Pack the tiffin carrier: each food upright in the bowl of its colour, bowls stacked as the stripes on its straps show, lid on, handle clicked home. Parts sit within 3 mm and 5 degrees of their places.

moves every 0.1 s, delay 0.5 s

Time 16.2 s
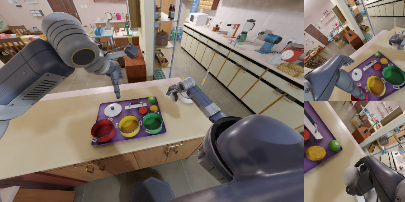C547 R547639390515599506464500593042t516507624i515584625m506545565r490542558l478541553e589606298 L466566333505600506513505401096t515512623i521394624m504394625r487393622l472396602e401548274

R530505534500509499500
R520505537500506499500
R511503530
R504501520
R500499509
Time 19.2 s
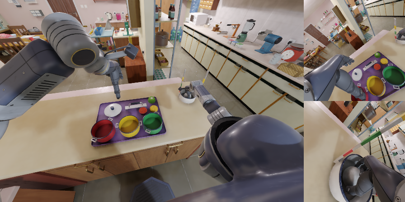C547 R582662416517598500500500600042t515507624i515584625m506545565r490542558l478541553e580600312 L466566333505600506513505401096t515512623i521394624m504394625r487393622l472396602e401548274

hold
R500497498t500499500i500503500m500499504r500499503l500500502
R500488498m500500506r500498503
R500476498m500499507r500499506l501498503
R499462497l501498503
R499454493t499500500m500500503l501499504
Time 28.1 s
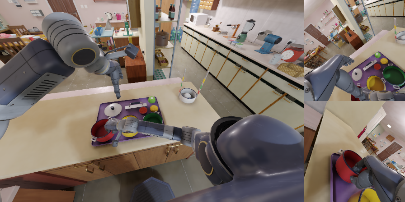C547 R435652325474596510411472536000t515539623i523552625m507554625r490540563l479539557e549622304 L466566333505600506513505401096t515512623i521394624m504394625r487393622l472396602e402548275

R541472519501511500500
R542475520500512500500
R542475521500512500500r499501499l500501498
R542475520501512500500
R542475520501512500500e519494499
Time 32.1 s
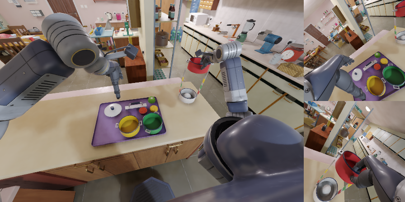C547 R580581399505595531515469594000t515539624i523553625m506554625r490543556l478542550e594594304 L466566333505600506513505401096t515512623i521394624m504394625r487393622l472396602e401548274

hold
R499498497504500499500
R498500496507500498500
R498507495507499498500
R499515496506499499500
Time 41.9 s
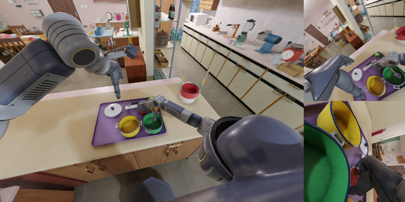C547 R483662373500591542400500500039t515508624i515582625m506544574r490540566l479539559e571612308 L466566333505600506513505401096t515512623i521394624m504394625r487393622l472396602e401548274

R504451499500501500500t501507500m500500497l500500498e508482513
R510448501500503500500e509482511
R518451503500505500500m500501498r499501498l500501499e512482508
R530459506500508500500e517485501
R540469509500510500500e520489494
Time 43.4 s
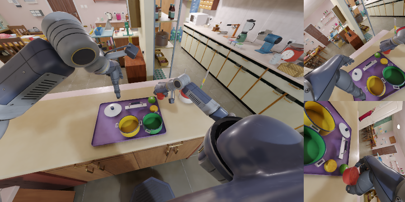C547 R522626383514591540406499535038t516510625i516581626m506545566r490541559l478541553e591601301 L466565333505600506513505401096t515512623i521394624m504394625r487393622l472396602e401548274

R551499513500514499500e506496495
R550499515500514500500e505494499
R547500521500513500500e503491506
R541501528500510499500e499489515
R531502535501507499500e493488524
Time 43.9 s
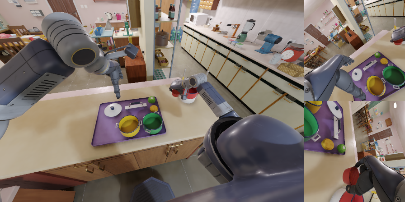C547 R551626390524591534418500557038t516510625i516581626m506545566r490541559l478541553e596600294 L466566333505600506513505401096t515512623i521394624m504394625r487393622l472396602e401548274

R521503537501504500500e489486528
R511503530501502500500e489487525
R504501519e491492518
R500499508
hold
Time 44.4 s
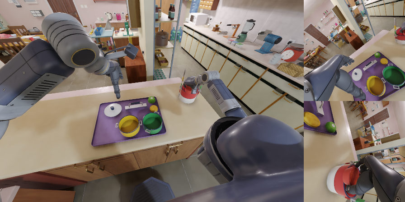C547 R577627403531591527433500574038t516510625i516581626m506545566r490541559l478541553e597595299 L466565333505600506513505401096t515512623i521394624m504394625r487393622l472396602e401548275

hold
hold
hold
hold
hold
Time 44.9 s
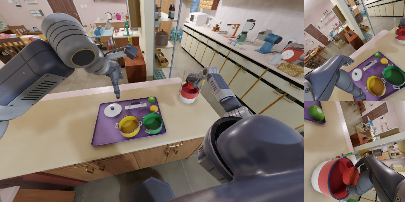C547 R582629415532591527436500576038t516510625i516581626m506545566r490541559l478541553e594591306 L466566333505600506513505401096t515512623i521394624m504394625r487393622l472396602e401548274

R499506500
R499514500
R498521500
R499525500
R499525499
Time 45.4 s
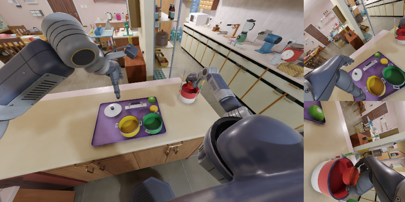C547 R582629415532591527435500576038t516510625i516581626m506545566r490541559l478541553e593592306 L466566333505600506513505401096t515512623i521394624m504394625r487393622l472396602e401548274

R499521498
R499515498
R500509498t501505500i499495500
R500504498t501502500i500498500
Rt500499500i500501500
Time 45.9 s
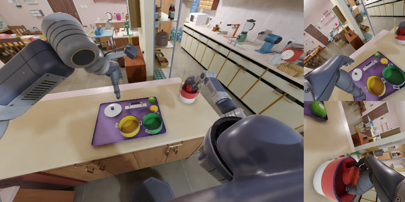C547 R581639416532591527435500576038t516510625i516581626m506545566r490541559l478541553e590596306 L466566333505600506513505401096t515512623i521394624m504394625r487393622l472396602e401548274

R499500498t500498500i501502500
Rt500496500i501503500
Rt500495500i500504500
Rt500496500i500506500m500499504r500500502l500500502
R500497498t499499500m500499505r500500504l500500503
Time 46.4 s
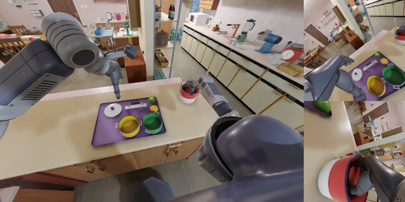C547 R581646416532591528435500576039t516509625i515581626m506545566r490541559l478541553e589599306 L466566333505600506513505401096t515512623i521394624m504394625r487393622l472396602e401548274

R500488498i499503500m500500506l500500503
R499477497m500500504r500500503e507489502
R498466491500499500500m500500503r500500502l500500502
R497460481500497500500r500500502
R495470466501495501500m500500501r500500502
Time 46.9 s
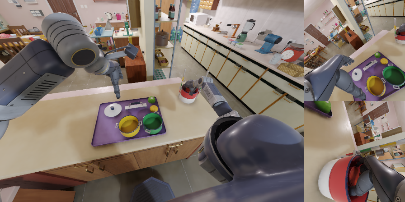C547 R581646416532591527435500576047t516504625i516588626m506544568r490541560l478541554e589599306 L466566333505600506513505401096t515512623i521394624m504394625r487393622l472396602e401548274

R492484453502493502500
R487495447502491503500l501499501e511520457
R482500448502489503500r500499501e506521458
R474504452503487503500e499522462
R467507457503485503500l500499501
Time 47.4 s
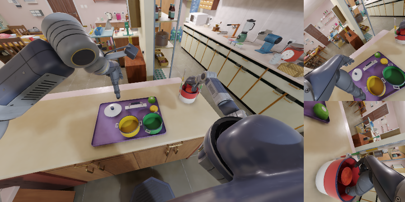C547 R580631410531591529433499574047t515505625i515590626m506544574r490541564l478541558e596596300 L466566333505600506513505401096t515512623i521394624m504394625r487393622l472396602e401548274

R462509462503483504500
R459511465504482505500
R458511467504482504500l501500500e485519477
R459511467504483504500e485516479
R460511467504483504500e470526481
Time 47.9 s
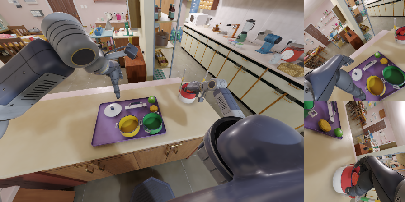C547 R570630385520590539420492559047t515505625i515590626m506544574r490540566l479540559e597608278 L466566333505600506513505401096t515512623i521394624m504394625r487393622l472396602e401548275

R459510467504483504500e445539486
R458510467503483504500e430539490
R459511468503483504500e429529491
R461511469503483504500e436518492
R465510471503485503500e444510493
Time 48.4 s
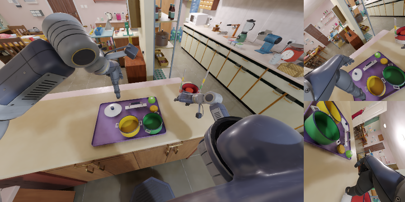C547 R548636367500587549406483530047t515505625i515590626m506544574r490540566l479539559e586621265 L466566333505600506513505401096t515512623i521394624m504394625r487393622l472396602e401548275

R473508477502488503500e459505495
R482505484501492502500e476501497
R492503492
R498501497500499500500
hold
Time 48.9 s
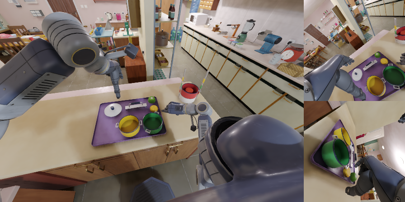C547 R526641351477582552403474498047t515505625i515590626m506544574r490540566l479539559e550635259 L466566333505600506513505401096t515512623i521394624m504394625r487393622l472396602e402548275

hold
hold
hold
hold
R501500499
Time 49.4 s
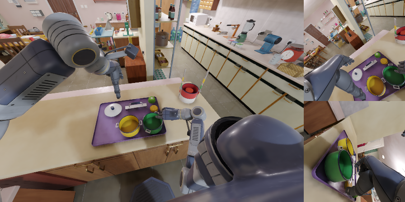C547 R518644346470580551405472488047t515505625i515590626m506544574r490540566l479539559e542635258 L466566333505600506513505401096t515512623i521394624m504394625r487393622l472396602e401548275

hold
hold
hold
Rt500499500i501501500m500500501
Rt500496500i502505500m499501512
Rt500490500i505511500m499509532
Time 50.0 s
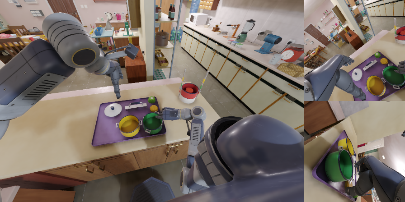C547 R519644346470581551405472488047t515505625i515590626m506544574r490540566l479539559e542635258 L466566333505600506513505401096t515512623i521394624m504394625r487393622l472396602e401548275

Rt500486499i506513499m499537547
Rt500488498i507510498m501559537
Rm501546518
Rm501528502
Rm501511500
Ri500501500
Rm500503500
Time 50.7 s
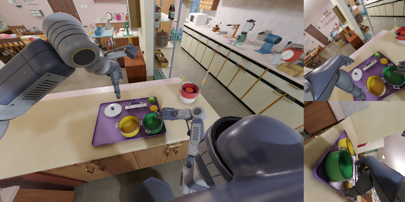C547 R519644346470581551405472488076t515493624i520602625m505564617r490540566l479539559e542635258 L466566333505600506513505401096t515512623i521394624m504394625r487393622l472396602e401548275

Rt500506502i500496502m500498500
R500503498t500516502i500484502m500489500
R500508498t500516501i500485501m500488500
R500511498i500490500m500489500
R500511498t500509499i500492499m500488500
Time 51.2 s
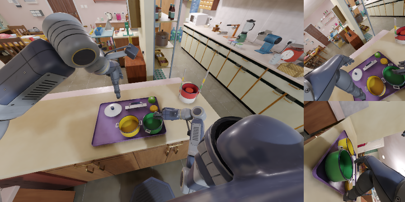C547 R519644346470581551405472488096t515488623i524606624m507606626r490540566l479539559e542635258 L466566333505600506513505401096t515512623i521394624m504394625r487393622l472396602e401548275

R500511498t500513500i500489500m500488500
R501511499t500514500i500489500m500488500
R500512499t500512500i500488500m500488500
R500511498t500509500i500488500m500488500
R500510498t500509500i500487500m500488500e501500498
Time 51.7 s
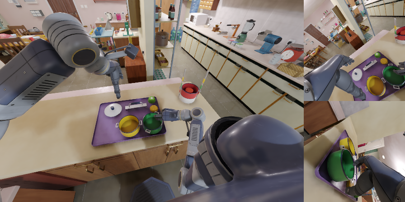C547 R519647346470581551405472488071t515505624i524590626m506593625r490540566l479539559e539635258 L466566333505600506513505401096t515512623i521394624m504394625r487393622l472396602e401548275

R500509499t500509500i500487500m500487500
R500505499t500510500i500494500m500488500
Rt500508500i500493500m500494500
Rt500503500m500496500
Ri500497499m500498499
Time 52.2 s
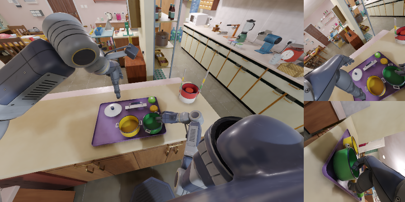C547 R519654346470581551405472488035t515522624i524572626m506573626r490540566l479539559e536635256 L466566333505600506513505401096t515512623i521394624m504394625r487393622l472396602e401548275

Rt501507498i499495498m500494498r500500499l500500499
R499500499t500505500i500494500m500494500r500501500l500500501
Ri500497500
R500500498t500497501i500497501m500501501r500500501l500500501
Rt501503499i500498499m500498499
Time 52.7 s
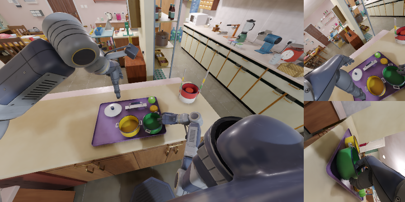C547 R519656346470581551405472488012t515533625i524559626m506560626r490540566l479539559e536635256 L466566333505600506513505401096t515512623i521394624m504394625r487393622l472396602e401548275

R500500499t502512496i499495498m499494497r500500498l500500498
Rt502520492i498491496m499489495r500500497l501500497
Rt502521492i498491497m499489495r500500497
Rt502519492i498491496r500500497l501501497
R500491498r500500497
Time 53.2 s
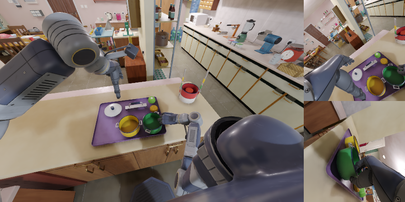C547 R519656346470581551405472488005t515536625i524554626m506556626r490540566l479539560e536635256 L466566333505600506513505401096t515512623i521394624m504394625r487393622l472396602e401548275

R501481499r500500497l501500498
R505469503500503500500m499489494r500500497l500500498
R510459507500507500500
R516454511500511500500i498493498m499486493r500501497l500500498
R520453514500514501500
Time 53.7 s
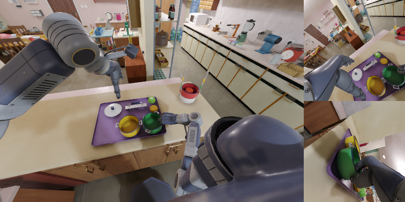C547 R519656346470581551405472488000t515539624i524552625m506554625r490540563l479540556e536635256 L466566333505600506513505401096t515512623i521394624m504394625r487393622l472396602e401548275

R522454515501516501500t504518493i498493497r500501498l500501498e525498517
R522455516501516501500
R520456516500515501500
R521456516500515500500t505519493m498486492r500501499l500501499
R521455516501516500500
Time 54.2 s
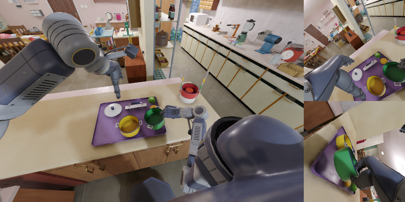C547 R524636350477581554404473500000t514539623i523551625m507556626r490541559l479540553e548635261 L466566333505600506513505401096t515512623i521394624m504394625r487393622l472396602e401548275

R521455516501516501500
R521455516500516501500m497486492r499501499
R521455516500515500500
R521455516501515500500e530471533
R521456516501516501500e527468531
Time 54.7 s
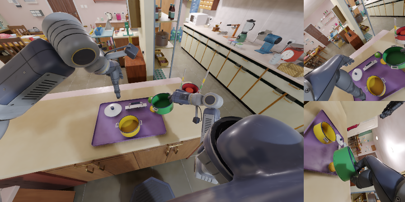C547 R537612360494581558408473528000t514539624i523551624m508556626r490542557l478541551e565630275 L466566333505600506513505401096t515512623i521394624m504394625r487393622l472396602e401548275

R525461519501517501500
R528467522500517500500
R532478525500518500500i499494498m497485492
R535489528501518500500
R537500529501518500500
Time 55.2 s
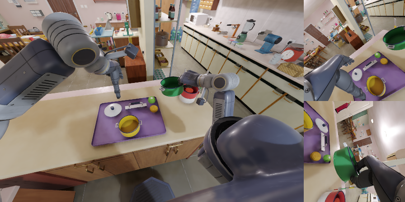C547 R549588370511581558420473553000t514539624i523551624m508556626r490543556l478542551e582615293 L466566333505600506513505401096t515512623i521394624m504394625r487393622l472396602e401548274

R538506530501518500500
R537508529501517499500e500496504
R535508527501516499500e501495504
R528507521501512500500
R518504513501508500500
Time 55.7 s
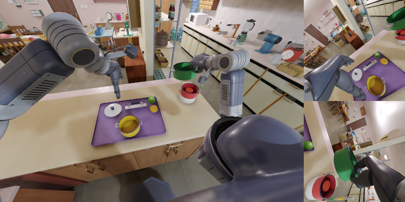C547 R567576384529581551441473576000t514539624i523552625m507555626r490543556l478542551e587605302 L466566333505600506513505401096t515512623i521394624m504394625r487393622l472396602e401548274

R509501506501505499500
Rt505519492
hold
hold
hold
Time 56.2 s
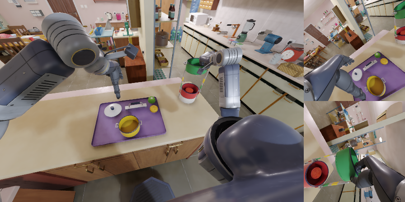C547 R586581398541581541465473590000t515539624i524552625m506555626r490543556l478542551e587602304 L466566333505600506513505401096t515512623i521394624m504394625r487393622l472396602e401548274

R499499497504500502500
R498500497507501503500
R498505496508502504500
R498511496508503503500
R499520497505502502500
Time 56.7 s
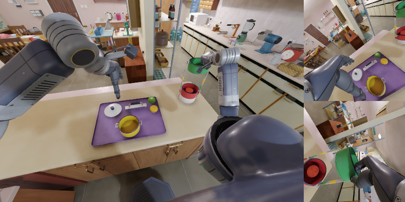C547 R588581399543581540467473591000t515539624i524552625m506555626r490543556l478542551e587602305 L466566333505600506513505401096t515512623i521394624m504394625r487393622l472396602e401548274

R499526498
R500525498
R500520498
R499516498
R499516498
